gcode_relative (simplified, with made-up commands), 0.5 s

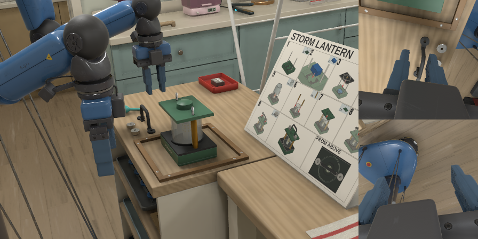R 312 -334 160, 1 0 -100, 0 -100 0, 94. L 422 72 139, 0 0 -100, -97 -25 0, 27. Base. Camera 404 -1068 539, 6 91 -40, 99 -10 -8

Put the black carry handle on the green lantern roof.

T2 G91 G1 X-35.0 Y65.9 Z-45.8
